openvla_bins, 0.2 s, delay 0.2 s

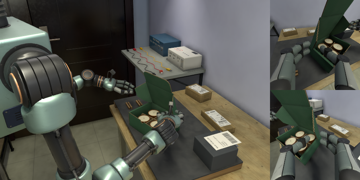R 161 106 978, 25 -16 95, 97 10 -24, 26, tips 0 -22 146, 12 21 147, -12 21 147. L -23 0 1184, 96 27 9, -5 47 -88, 26, tips 0 22 146, 12 -21 147, -12 -22 147. Base. Camera 772, -3 -88 -47

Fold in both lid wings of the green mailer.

131 123 136 128 128 128 32 128 129 128 128 127 128 128 127 128 137 128 127 128 127 128 28 128 127 128 128 129 128 128 129 128 128 128 128
